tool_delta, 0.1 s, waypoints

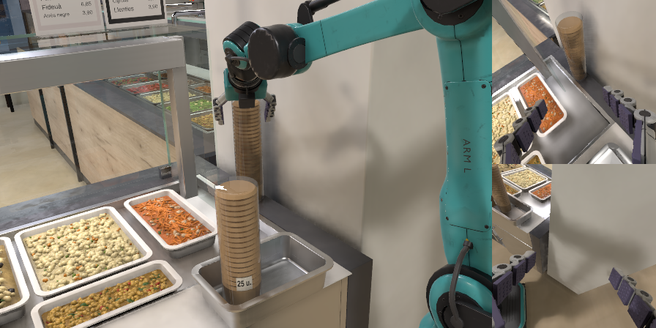R 601 236 880, -59 64 49, 58 -8 81, 116. L -18 298 1018, -5 72 69, 100 0 7, 94. Camera 1523, -2 38 93, 100 5 0

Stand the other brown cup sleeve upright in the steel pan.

R500500500500500500500 L572513553499507501499
